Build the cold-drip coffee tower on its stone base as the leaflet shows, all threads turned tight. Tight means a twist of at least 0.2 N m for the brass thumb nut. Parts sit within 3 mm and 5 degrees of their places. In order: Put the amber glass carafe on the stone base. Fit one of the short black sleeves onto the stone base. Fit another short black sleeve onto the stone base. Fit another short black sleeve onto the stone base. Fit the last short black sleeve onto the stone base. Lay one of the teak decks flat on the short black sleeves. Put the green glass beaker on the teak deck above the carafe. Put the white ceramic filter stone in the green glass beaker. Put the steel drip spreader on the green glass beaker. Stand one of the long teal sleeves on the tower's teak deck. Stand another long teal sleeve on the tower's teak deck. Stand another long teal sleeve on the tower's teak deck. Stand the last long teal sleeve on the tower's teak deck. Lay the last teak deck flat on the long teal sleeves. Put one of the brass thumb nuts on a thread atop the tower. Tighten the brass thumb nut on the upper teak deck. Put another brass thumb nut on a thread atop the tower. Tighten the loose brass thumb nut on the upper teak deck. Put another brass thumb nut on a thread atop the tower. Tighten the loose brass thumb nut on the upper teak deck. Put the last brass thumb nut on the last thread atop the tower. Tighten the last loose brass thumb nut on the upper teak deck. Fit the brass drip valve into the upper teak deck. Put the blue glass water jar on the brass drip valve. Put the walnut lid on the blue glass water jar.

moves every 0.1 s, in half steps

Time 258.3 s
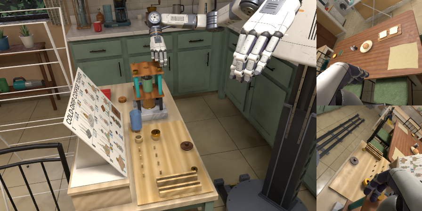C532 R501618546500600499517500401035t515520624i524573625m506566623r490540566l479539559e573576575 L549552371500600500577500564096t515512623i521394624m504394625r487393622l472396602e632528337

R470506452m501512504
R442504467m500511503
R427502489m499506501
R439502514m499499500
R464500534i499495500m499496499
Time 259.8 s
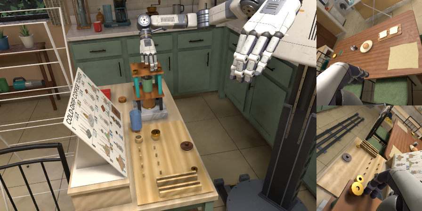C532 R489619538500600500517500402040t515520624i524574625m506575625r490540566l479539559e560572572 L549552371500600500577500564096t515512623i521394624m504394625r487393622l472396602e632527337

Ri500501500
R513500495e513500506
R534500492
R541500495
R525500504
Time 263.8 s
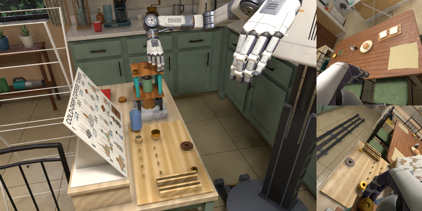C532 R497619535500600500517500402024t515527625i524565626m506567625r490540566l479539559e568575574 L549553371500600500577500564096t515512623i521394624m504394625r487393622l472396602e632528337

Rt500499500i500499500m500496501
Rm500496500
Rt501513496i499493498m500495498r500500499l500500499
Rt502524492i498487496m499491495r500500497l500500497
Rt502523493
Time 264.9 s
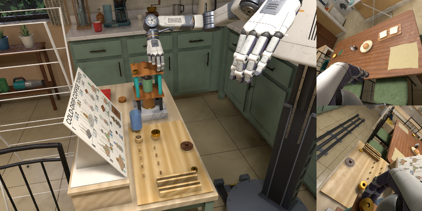C532 R497619535500600500517500402019t515530624i524563625m506564625r490540559l479540554e568575574 L549553371500600500577500564096t515512623i521394624m504394625r487393622l472396602e632528337

R500500500500520500500
R500500500500538500500
R500500500500548500500r500501498l500501499
R500500500500552500500
R500500500500552500500e546514504
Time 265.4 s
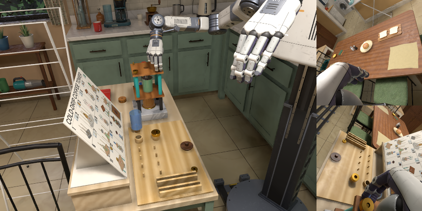C532 R497619535500600500483500401019t514530624i524563626m506564625r490542556l478541552e575579574 L549553371500600500577500564096t515512623i521394624m504394625r487393622l472396602e632528337

R500500500500552500500t503524492r499502499l500501499
R500500500501550502500
R500500500501552502500
R499500498500552500500
R499500498500552500500
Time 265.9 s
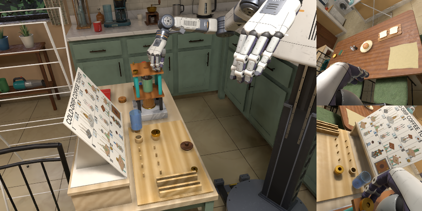C532 R498619535500600500443500417019t514530624i524563626m506564625r490543556l478542551e586583574 L549553371500600500577500564096t515512623i521394624m504394625r487393622l472396602e632528337

R499500498500550500500i498486495
R500500500500552500500
R500500500500552500500
R500500500500552500500
R499500498500550500500
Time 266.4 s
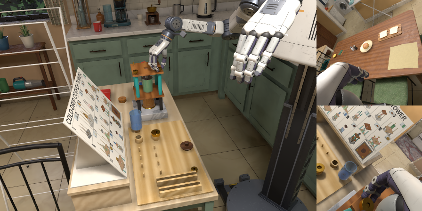C532 R497619535500600500414500449018t514530624i524562625m506564625r490543556l478542551e593586572 L549553371500600500577500564096t515512623i521394624m504394625r487393622l472396602e632527337

R499500498500552500500
R500500500500552500500
R500500500500552500500
R499500498500552500500
R500500500500552500500
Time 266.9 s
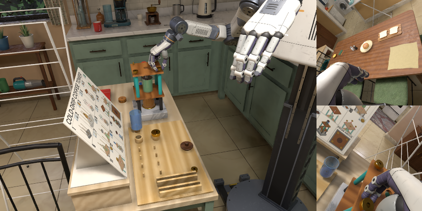C532 R497619535500600500400500490018t514530624i524562625m506564625r490543556l478542551e595592568 L549553371500600500577500564096t515512623i521394624m504394625r487393622l472396602e632527337

R500500500500552500500
R500500500500552500500t505527489i497485494m500488495
R499500498500552500500
R500500500500552500500
R498500501500552500500
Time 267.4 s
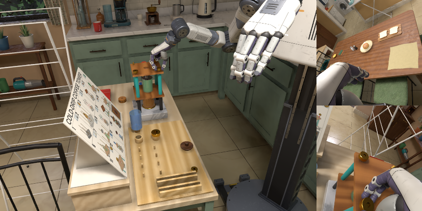C532 R497619535500600500406500533018t515530624i524562625m506564625r490543556l478542551e592599562 L549553371500600500577500564096t515512623i521394624m504394625r487393622l472396602e632527337

R498500501500552500500t506530488i496483494m500487495e463518480
R497500499502550499500t505530488
R499500498502548499500t505531486i497482493m500486494
R500500500500532500500t505531487
Rt505532486
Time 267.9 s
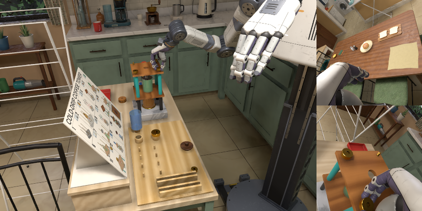C532 R497619535499600500424499564018t515530624i525562625m506564625r490543556l478542551e584603557 L549553371500600500577500564096t515512623i521394624m504394625r487393622l472396602e632528337

Ri496482493
hold
hold
R500498500500492500500t502517495i498490497m500493497
R501498502500484500500t500501500i501500500m500499500
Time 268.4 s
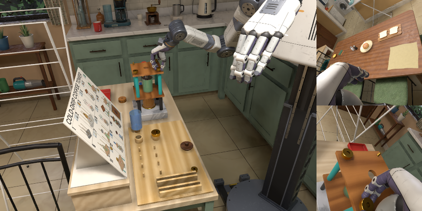C532 R497619535500600500423500563018t515530624i524563625m506564625r490543556l478542551e584603557 L549553371500600500577500564096t515512623i521394624m504394625r487393622l472396602e632528337

R501498502500476500500t500498500i501502500m500502500
R501500502499466498500t500497500i500504500m500504500
R500500500499436498500t499495500i499506500m500506500r500499502l500499501
R501502502500404500500t499495500m500506500r501496504l501497503e557448551
R501500502500384500500t500497500m500502500r500499505l500499504
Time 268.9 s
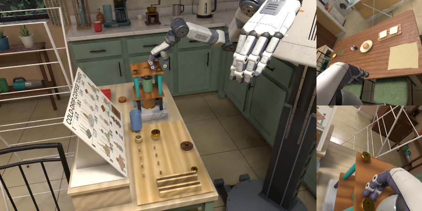C532 R497619535501600500403501525031t515524624i524569626m506571625r490542557l478541552e592598564 L549553371500600500577500564096t515512623i521394624m504394625r487393622l472396602e632528337

R502498503498378501500r500499503l501499503
R499498503498380501500r500501505l501499505
R497500502498378501500m500499500e474444536
R496500500498380501500i499500500l500500504
R497498499498378501500r500500502
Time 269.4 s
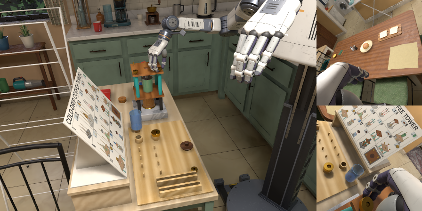C532 R497619535501600501435501424032t515523624i524570626m506570625r490541564l479539559e590582574 L549553371500600500577500564096t515512623i521394624m504394625r487393622l472396602e632527337

R498498501498378501500
R499500498498376501500r500499501
R497500499498378501500r500499501
R499498498498386501500
R500498500500424500500
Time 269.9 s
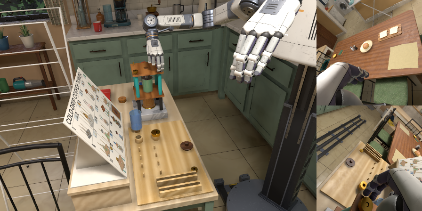C532 R497619535500600500519500402032t515523624i523570626m506570625r490540566l478539560e567573574 L549553371500600500577500564096t515512623i521394624m504394625r487393622l472396602e632527337

hold
R504500502
R504500502500500500500t500505500i500494500m500495500
hold
Ri500494500m500495500
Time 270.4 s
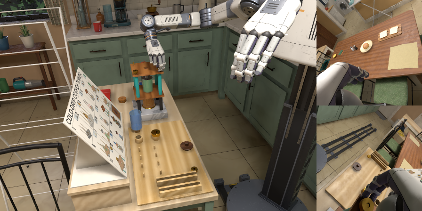C532 R497619535500600500534500406024t515527624i523565626m506567625r490540566l478539560e564571574 L549552371500600500577500564096t515512623i521394624m504394625r487393622l472396602e632527337

Rt500504500i500494500m501500500
Rt500504500i500499500m500501500
Rt500505499i500496499m500496499
Rt501518494i498490496m499490496r500500498l501500498
Rt503530488i497483494m499484494r500500497
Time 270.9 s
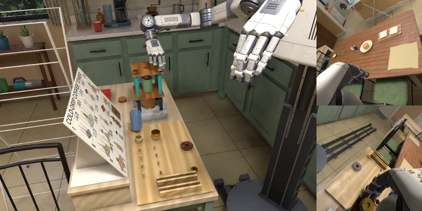C532 R497619535500600500534500406019t515530624i524563625m506565625r490540565l479539559e564571574 L549553371500600500577500564096t515512623i521394624m504394625r487393622l472396602e632527337

Rt504532486i497482493m499483493l501500497
Rt504532486i497481493m499483493r500500497
Rr500500497l501500498
Rt503532486r500500497l500500498
Ri498481493r500500497l500500498
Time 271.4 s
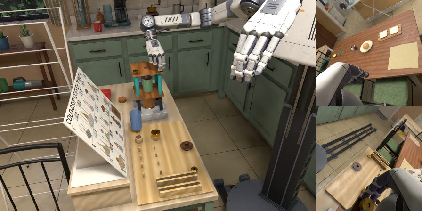C532 R498619535500600500534500406018t516531624i523562625m505564625r490540561l479539555e564571574 L549553371500600500577500564096t515512623i521394624m504394625r487393622l472396602e632527337

hold
R497500499500510500500r500501497l500501498
R499500498500528500500e522508506
R499500498500544500500
R499500498500552500500t502532485i497482493r499501499l500501498
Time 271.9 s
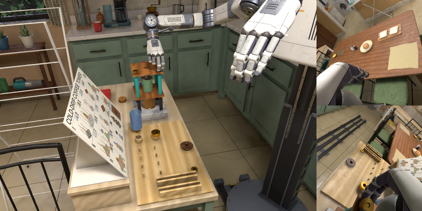C532 R498619535500600500515500401017t516531624i524562625m505564625r491541557l479540553e567573575 L549553371500600500577500564096t515512623i521394624m504394625r487393622l472396602e632528337

R499500498500554500500
R499500498500552500500
R499500498500552500500r500501499l500501499
R499500498500552500500e546514504
R499500498500552500500
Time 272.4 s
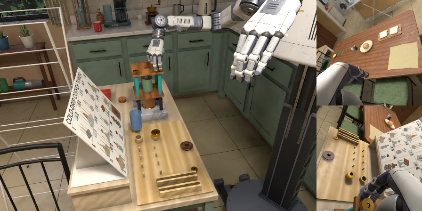C532 R498619535500600500471500404017t515531624i524561625m505564625r490542556l478542551e579578575 L549553371500600500577500564096t515512623i521394624m504394625r487393622l472396602e632528337

R499500498500552500500
R497500499500552500500e542524492
R497500499501552502500e538538483
R497500499501552502500
R497500499500552500500
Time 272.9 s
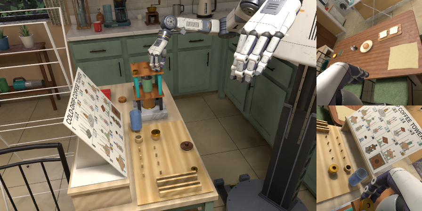C532 R498619535500600500437500423017t515530624i525561625m505564625r490542556l478542551e589584573 L549553371500600500577500564096t515512623i521394624m504394625r487393622l472396602e632527337

R498500501500552500500
R498500501500552500500
R498500501500552500500
R497500499500552500500
R498500501500552500500
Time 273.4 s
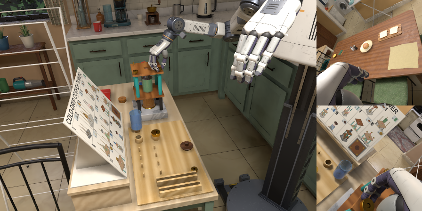C532 R498619534500600500408500461017t512530624i525560625m505565625r490542556l478542551e595588571 L549553371500600500577500564096t515512623i521394624m504394625r487393622l472396602e632527337

R498500501500552500500
R498500501502552499500t508533486r500501500
R497500502502552499500
R497500502502552499500t511533486m500483492
R498498504500552500500
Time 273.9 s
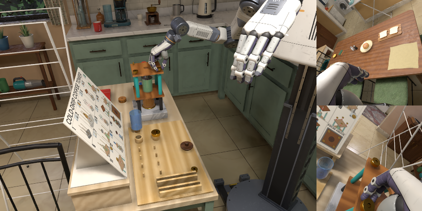C532 R497619534499600500400499502016t509531623i525559625m505565625r490543556l478542551e595595566 L549553371500600500577500564096t515512623i521394624m504394625r487393622l472396602e632527337

R498498504500546500500t513533486
R498500504502534499500
R499498503502524499500t515533486m500482492
R500498504501520497500
R499498505501518497500t517533485
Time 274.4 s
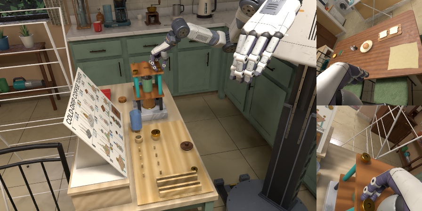C532 R497619534499600499404500526016t508531623i525558625m507565625r490543556l478542551e592599562 L549553371500600500577500564096t515512623i521394624m504394625r487393622l472396602e632527337

R500498504501518497500
R500498504502518499500t518534485i495485493
R500500504502520499500e486496503
R500500504502520499500t520534484
R501500502500494500500e503502498
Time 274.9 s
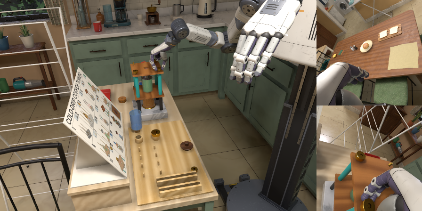C532 R497619534499600500408499539016t508531623i524558625m507565625r490543556l478542551e590599562 L549553371500600500577500564096t515512623i521394624m504394625r487393622l472396602e632527337

hold
Rt521535484
hold
hold
R501500502500480500500t510519494i498492497m499490496
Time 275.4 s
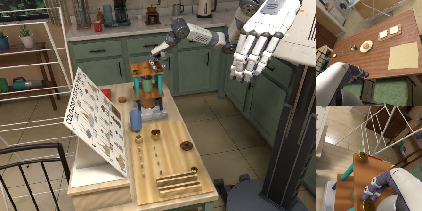C532 R497619534499600500405499532017t511530624i524559625m506565625r490543556l478542551e591600561 L549553371500600500577500564096t515512623i521394624m504394625r487393622l472396602e632527337

R501500502500462500500t499500500i500500501m500499500
R501498502500466500500t499498500i500502500m500502500
Rt499496500i500504500m501504500
Rt500493499i500509499m501508499r500499502l500499501
Rt502494500i500509499r500500504l501497503
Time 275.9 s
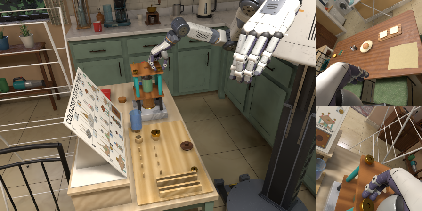C532 R497619534499600500401499514027t511525624i525565625m506570625r490543556l478542551e594597564 L549553371500600500577500564096t515512623i521394624m504394625r487393622l472396602e632527337

R500500500t503497501i499506500m500501500r500499504l500499504
R499492498t503500501l500499503
R494478494r500497504l501499506
R485474474502502499500t501499500i500502500m500501500r500498504
R471486441503506498500m500502500r500499505
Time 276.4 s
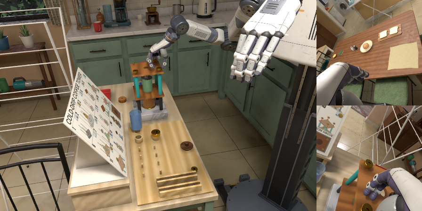C532 R496615531499600500401499515035t515522624i524572625m506572625r490540564l479539559e590597564 L549552371500600500577500564096t515512623i521394624m504394625r487393622l472396602e632527337

R463508411503508498500r500500502
R466524393504508500500r500500502
R479536387504506500500e419510468
R492542385504506500500
R502546386503506498500
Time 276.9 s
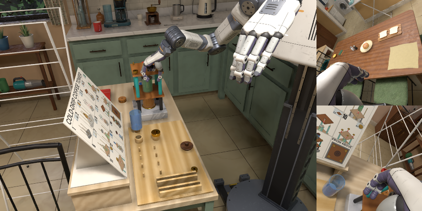C532 R490622508500600504402499520037t515521624i524573625m506573625r490540566l479539559e570599558 L549553371500600500577500564096t515512623i521394624m504394625r487393622l472396602e632528337

R510550388502506499500
R517554389502504499500
R525558391502504499500
R532558394
R538558397
